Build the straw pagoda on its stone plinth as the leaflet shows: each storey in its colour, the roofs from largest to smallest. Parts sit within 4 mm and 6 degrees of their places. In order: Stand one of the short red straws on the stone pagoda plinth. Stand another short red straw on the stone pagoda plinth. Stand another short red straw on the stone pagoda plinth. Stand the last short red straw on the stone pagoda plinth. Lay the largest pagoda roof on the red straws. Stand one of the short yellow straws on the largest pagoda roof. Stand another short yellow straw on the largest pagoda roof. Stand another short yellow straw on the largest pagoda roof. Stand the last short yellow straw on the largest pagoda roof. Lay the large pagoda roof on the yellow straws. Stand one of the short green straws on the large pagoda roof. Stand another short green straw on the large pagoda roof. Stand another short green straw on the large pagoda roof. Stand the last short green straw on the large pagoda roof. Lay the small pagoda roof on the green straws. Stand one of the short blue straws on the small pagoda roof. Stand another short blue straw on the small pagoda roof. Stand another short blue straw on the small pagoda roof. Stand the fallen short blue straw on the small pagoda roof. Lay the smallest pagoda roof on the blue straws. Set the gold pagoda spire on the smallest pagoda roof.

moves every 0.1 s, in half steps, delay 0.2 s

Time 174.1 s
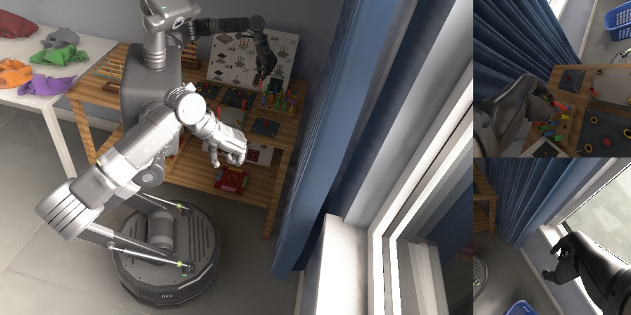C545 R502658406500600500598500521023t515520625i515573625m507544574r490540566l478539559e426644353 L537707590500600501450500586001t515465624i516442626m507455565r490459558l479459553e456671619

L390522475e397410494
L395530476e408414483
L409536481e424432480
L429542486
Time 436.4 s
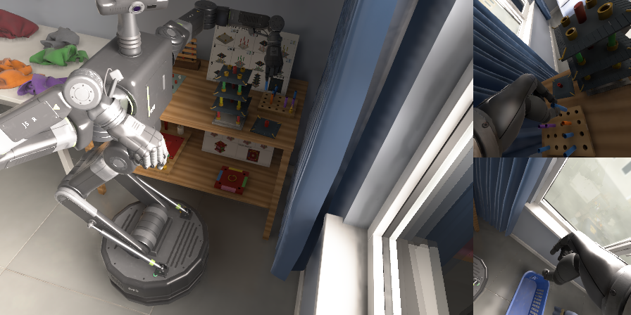C545 R456650393500600499599500485023t515520625i515573625m507544574r490540566l478539559e366635370 L546704589500600500500500600002t515469625i517448626m506456567r490459560l479460554e475653616

L482408487r500499499
L474412482
L466416477m500500499r500499499
L458422473
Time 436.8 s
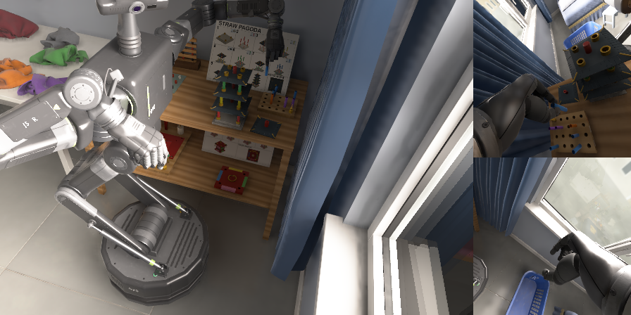C545 R456650393500600499599500485023t515520625i515573625m507544574r490540566l478539559e366635370 L543685587500600500500500600003t515469625i517448626m506455566r490458558l478459553e473651617

L449428468l500500499
L442436464
L436448460e464496512
L431456460e462500512
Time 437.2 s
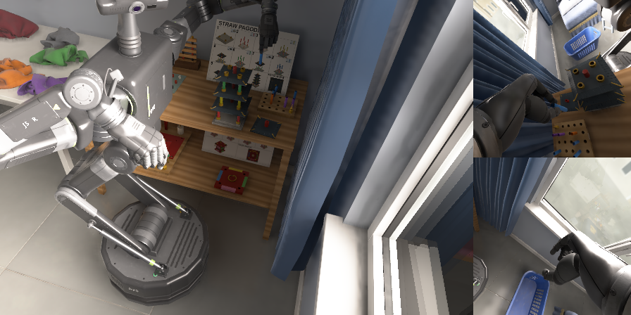C545 R456650393500600499599500485023t515520625i515573625m507544574r490540566l478539559e366635370 L533669581500600500500500600003t515469625i517448626m506455565r490458558l478459552e469649618

L425466455e457504512
L423474454
L422488452
L423502454
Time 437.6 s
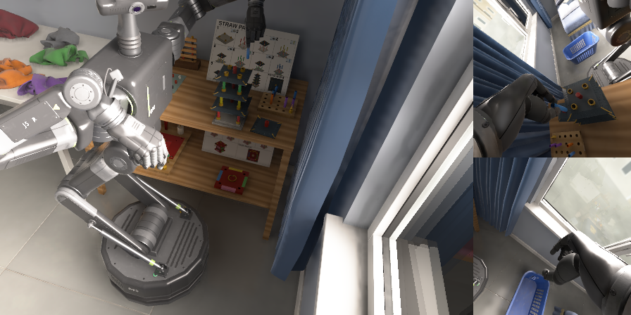C545 R456650393500600499599500485023t515520625i515573625m507544574r490540566l478539559e366635370 L518660573501600500500500600003t515469625i517448626m506455565r490458558l478459552e461648620

L434518461
L449530468
L471534481
L490528491
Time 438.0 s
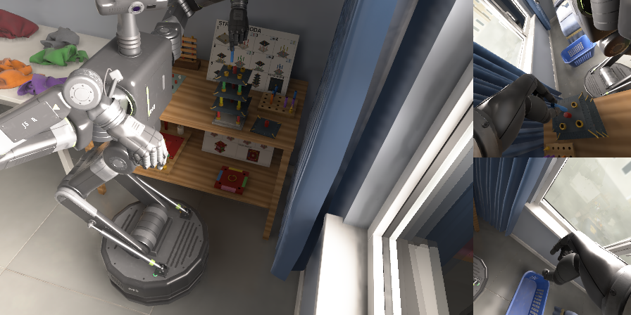C545 R456650393500600499599500485023t515520625i515573625m507544574r490540566l478539559e366635370 L503662564500600501500499600003t515469625i517448626m506455565r490458558l478459552e450649621

L499516498
L502506499
hold
hold
